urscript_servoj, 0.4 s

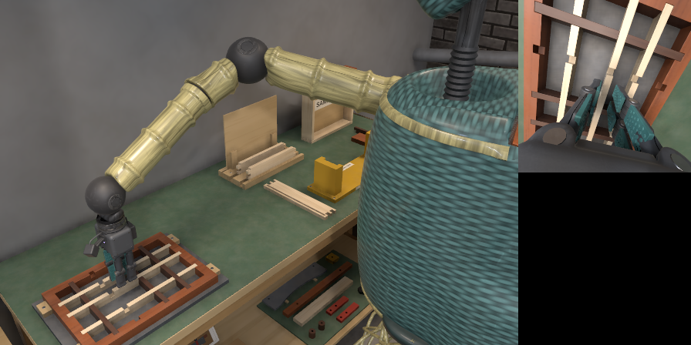R joints 103 -7 61 80 -69 -63 3, 692 295 68, 0 0 -100, 97 -26 0, 22. Torso joints 656. Base. Camera -78 879 876, 46 -73 -51, -85 -52 -2
servoj([1.8064, -0.1268, 1.0587, 1.3930, -1.2093, -1.0960, 0.0598])
rq_move(204)
set_torso([0.656])
set_base([0.000, 0.000, 0.0000])

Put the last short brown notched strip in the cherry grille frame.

servoj([1.8266, -0.1199, 1.0753, 1.3994, -1.1953, -1.1162, 0.0555])
